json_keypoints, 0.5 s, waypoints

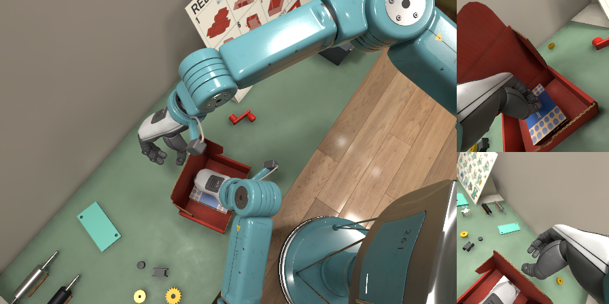R 626 3 204, -22 27 -94, 96 21 -16, 24, tips 15 27 124, 21 66 125, 4 66 125. L 540 -7 41, -2 -1 -100, -100 0 2, 0, tips 13 -46 122, 22 -45 123, 5 -49 124. Base. Camera 447 112 770, 13 -29 -95, -91 -42 0
{"right": {"points": [652.4, -30.0, 316.0, 605.1, -2.1, 207.1, 647.5, 7.3, 200.0], "thumb": [14.8, 27.5, 123.9], "index": [21.1, 66.5, 124.9], "middle": [4.3, 66.4, 125.4]}, "left": {"points": [541.9, -6.1, 160.9, 529.9, -6.7, 41.1, 549.9, -6.8, 40.8], "thumb": [13.1, -46.0, 122.1], "index": [22.0, -44.9, 123.4], "middle": [4.6, -48.9, 123.8]}, "base": [0.0, 0.0, 0.000]}

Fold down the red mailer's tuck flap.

{"right": {"points": [610.9, -32.9, 310.8, 563.2, -4.5, 202.1, 605.5, 4.5, 194.8], "thumb": [15.0, 27.7, 123.9], "index": [21.0, 66.6, 124.8], "middle": [4.3, 66.6, 125.5]}, "left": {"points": [539.9, -3.9, 148.5, 529.5, -4.3, 28.5, 549.5, -4.2, 28.4], "thumb": [18.5, -65.7, 112.8], "index": [19.0, -34.2, 117.9], "middle": [5.0, -42.2, 121.1]}, "base": [-0.3, -0.1, 0.000]}
